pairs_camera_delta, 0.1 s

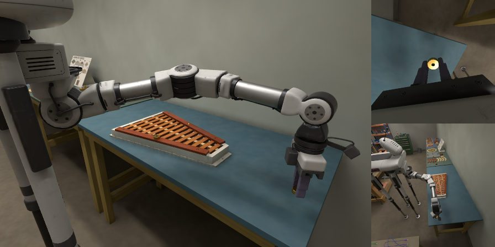R 298 172 559, 1 92 39, -21 38 -90, 25. Base. Camera 468, -1 -92 -39

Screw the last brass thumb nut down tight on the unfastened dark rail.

position x=-27 y=-32 z=+43 rotation rx=-0.2 ry=-13.1 rz=-5.3 grip=-25 | base forward=+0 left=+0 turn_left=+0.0
